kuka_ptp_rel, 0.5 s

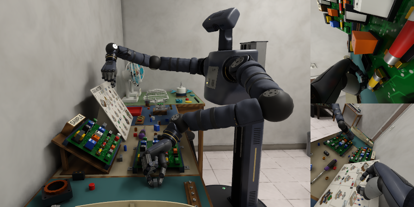R joints 95 24 -75 55 111 -82 -47, 646 -102 263, 0 0 -100, 17 98 0, 8, tips 15 31 124, 15 63 126, 7 44 74, -10 40 66, -21 39 59. L joints 45 72 -70 112 11 -72 38, 512 468 14, 6 70 -71, -100 9 1, 2, tips 15 -34 124, 16 -58 126, 7 -44 68, -10 -41 60, -21 -40 55. Torso joints 636. Base. Camera 594 1065 401, -15 -97 -21, -99 16 -3

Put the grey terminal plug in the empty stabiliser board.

L: PTP_REL {A1 1.04, A2 6.28, A3 4.53, A4 -2.25, A5 20.14, A6 14.04, A7 -1.45}
L: GRIP(0.0)
L: SET_thumb({thumb_x 0.4, thumb_y 1.0, thumb_z 0.3})
L: SET_index({index_x -0.8, index_y -1.2, index_z -0.5})
